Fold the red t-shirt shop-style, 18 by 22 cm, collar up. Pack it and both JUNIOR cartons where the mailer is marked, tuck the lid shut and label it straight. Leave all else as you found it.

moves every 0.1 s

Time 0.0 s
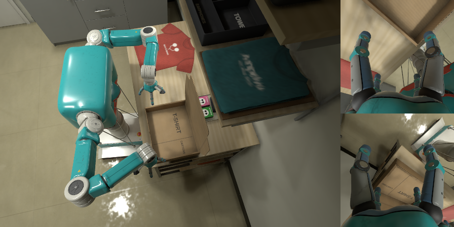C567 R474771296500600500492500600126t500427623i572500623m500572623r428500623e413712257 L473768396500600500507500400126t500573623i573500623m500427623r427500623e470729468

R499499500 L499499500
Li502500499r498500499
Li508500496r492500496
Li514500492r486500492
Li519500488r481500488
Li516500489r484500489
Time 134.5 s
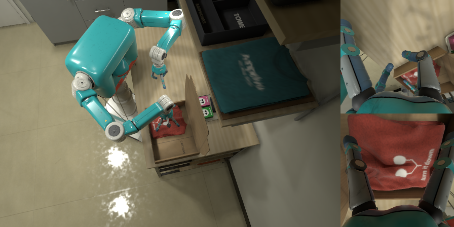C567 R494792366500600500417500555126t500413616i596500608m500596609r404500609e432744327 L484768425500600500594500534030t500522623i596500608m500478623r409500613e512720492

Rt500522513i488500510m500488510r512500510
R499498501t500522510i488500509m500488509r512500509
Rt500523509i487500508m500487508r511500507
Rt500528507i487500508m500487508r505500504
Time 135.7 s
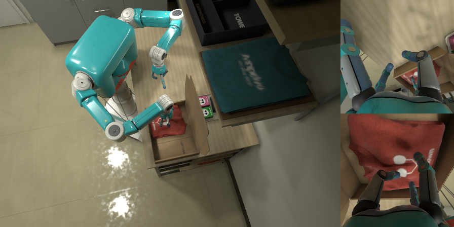C567 R494792366500600500417500555034t500503616i551500630m500551631r422500621e433744327 L484768425500600500594500534030t500522623i596500608m500478623r409500613e512720492

Rt500519480i485500501m500485501
Rt500516478i485500500m500485500
Rt500511482i485500499m500485499
Rt500506489i485500498m500485498
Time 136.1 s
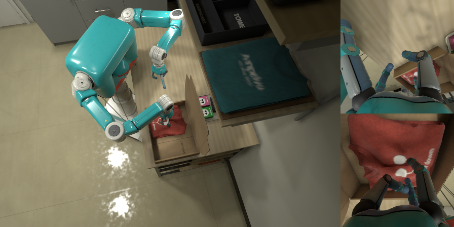C567 R494792366500600500417500555000t500523592i534500630m500533631r422500620e433744327 L484768425500600500594500534030t500522623i596500608m500478623r409500613e512720492

Rt500502494i486500498m500485498
Rt500500494i486500497m500486497
Rt500500497i486500496m500486496
Rt500500497i486500496m500486496
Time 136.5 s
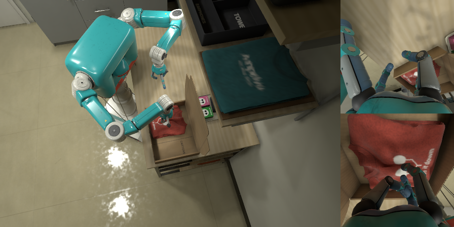C567 R494792366500600500417500555000t500523587i518500627m500518628r422500620e433744327 L484768425500600500594500534030t500522623i596500608m500478623r409500613e512720492

Rt500500497i487500495m500486495
Ri487500494m500487494
Ri487500493m500487494
Ri488500493m500487494
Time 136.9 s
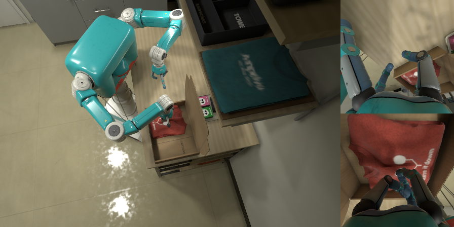C567 R494792366500600500417500555000t500522585i504500620m500510624r422500620e433744327 L484768425500600500594500534030t500522623i596500608m500478623r409500613e512720492

Ri488500492m500487493
Rt500501499i489500492
Rt500502500i489500491
Ri490500491m500488493
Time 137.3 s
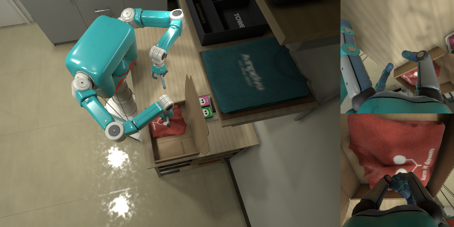C567 R494792366500600500417500555000t500522585i491500611m500507622r422500620e433744327 L484768425500600500594500534030t500522623i596500608m500478623r409500613e512720492

Ri492500492m500488493r494500497
Ri494500493m500488492r487500492
Ri497500494r487500492
Rt500501501i497500495m500488492r488500491
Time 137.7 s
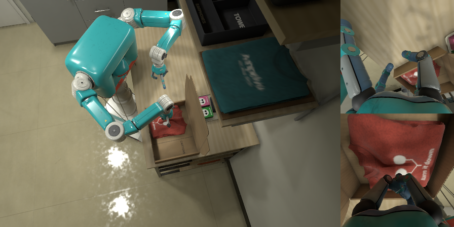C567 R494792366500600500417500555000t500523583i485500604m500504619r411500614e433744327 L484768425500600500594500534030t500522623i596500608m500478623r409500613e512720492

Ri498500495m500489492r489500491
Ri498500495m500489492
Ri498500495m500489492
Ri497500494m500489492
Ri497500494m500490492
Ri497500494m500490491
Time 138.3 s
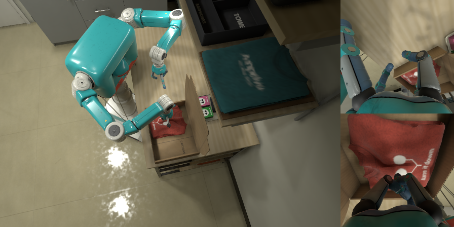C567 R494792366500600500417500555000t500523582i485500599m500500613r403500607e433744327 L484768425500600500594500534030t500522623i596500608m500478623r409500613e512720492

Ri497500494m500490491
Ri497500494m500490491
Ri497500494m500490491
Ri497500494
R499498499499499500500i497500493 L500498502
R498497499m500491491 L501498505
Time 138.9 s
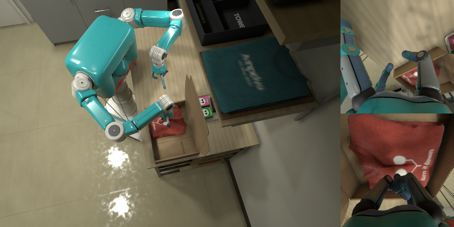C567 R494792365500600499416500555000t500523582i485500597m500499611r403500607e433744327 L484768426500600500594500534030t500522623i596500608m500478623r409500613e512720493

R497494498497498500500i497500493 L503498509
R496492497496496500500i497500493 L505498513500499500500
R494491496495495500500i497500493m500491491 L507498517500498500500
R493490496493494500500i497500493 L510498519500498499500
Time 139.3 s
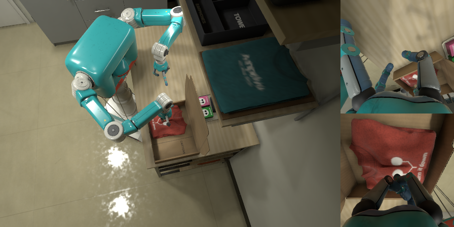C567 R492789364500600493413504550000t500523582i485500596m500499611r403500607e432742327 L487768432500600500593500536030t500522623i596500608m500478623r409500613e514720498

R492488495491492500500 L514498521500498499500
R491487495490491500500 L517498521500497500500
R491488495490491500500 L520499517500496500500
R492489496490491500500i496500492m500491491e498481499 L522500513500496500500
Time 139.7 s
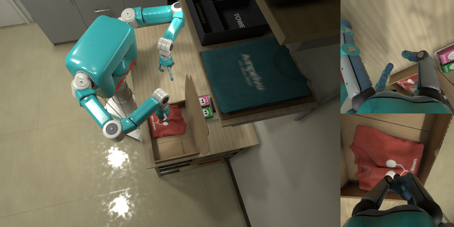C567 R489785361502598478408510537000t500524581i485500595m500499610r403500607e432737326 L495768439500600500591500540030t500522623i596500608m500478623r409500613e515721509

R492490497490491500500e499481500 L525501511500496500500e501505516
R491491498490491500500i496500492e500482501 L527502510500496500500
R491493498490491500500e501481502 L529503509500495500500
R493492498490491500500e501483503 L530502507500495500500
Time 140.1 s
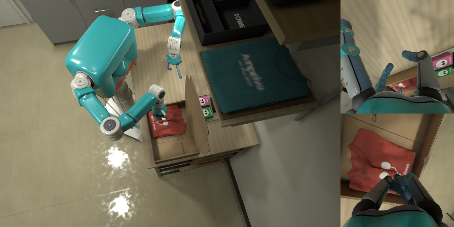C567 R486781360506593464404515522000t500524581i485500595m500499610r403500607e431728327 L508769443500600500588500547030t500522623i596500608m500478623r409500613e516723516

R492495500490491501500e503486505 L529503507500495500500
R492497501489492501500e504482507 L529503505500495499500
R492496502489492502500e506480510 L529503503500495499500
R492496504489493502500e508482512 L528502501500495500500
